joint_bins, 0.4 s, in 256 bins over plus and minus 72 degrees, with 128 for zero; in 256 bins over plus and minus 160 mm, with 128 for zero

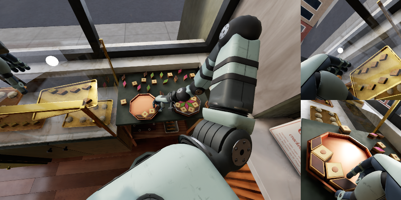R joints 131 39 -19 133 -34 12 -61, 359 -223 22, -12 34 -93, 94 33 0, 16, tips 13 19 104, 12 60 105, 6 36 61, -9 34 55. L joints 163 30 54 105 66 -26 -19, 471 166 393, 0 0 -100, -100 0 0, 81, tips 13 10 103, 18 -89 104, 3 -89 105, -11 -90 102. Torso joints 837. Base. Head -30 58. Camera 113 -35 616, 46 -26 -85, -50 -87 0

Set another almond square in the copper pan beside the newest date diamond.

135 125 124 130 129 125 131 63 128 125 128 128 131 128 128 128 128 128 128 128 128 128 128 128 128 128 128 255 128 128 128 128 128 128 128 128 128 128 128 128 128 128 128 128 128 128
